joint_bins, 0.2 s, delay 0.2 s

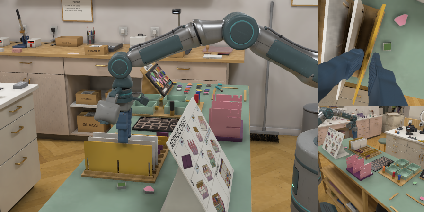R joints -18 55 57 0 68 11, 717 220 1007, 0 0 -100, -12 99 0, 15. Torso joints 235. Base. Camera 203 1395 1522, 30 -91 -30, -95 -31 -1

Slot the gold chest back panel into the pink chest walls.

128 131 131 128 122 128 42 128 128 128 128
